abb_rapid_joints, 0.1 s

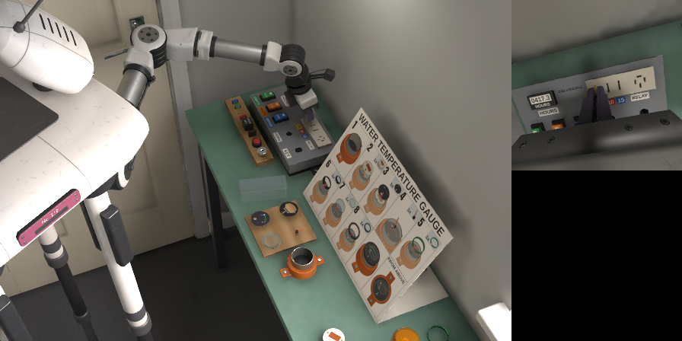R joints -33 99 98 92 88 70 -30, 823 -141 80, 21 -12 -97, -48 -88 0, 4. Torso joints 612. Base. Camera -346 -982 1514, 49 44 -76, 64 -77 -3
MoveAbsJ [-33.5,98.8,97.9,92.2,88.3,69.8,-30.3], vmax, fine, tool0;
g_MoveTo 3.6;
Set_torso [612.0];
Set_base [0.0,0.0,0.0];

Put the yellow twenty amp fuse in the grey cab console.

MoveAbsJ [-33.4,98.6,98.2,92.2,88.5,69.7,-30.4], vmax, fine, tool0;
g_MoveTo 0.0;
Set_base [-0.1,0.1,0.0];
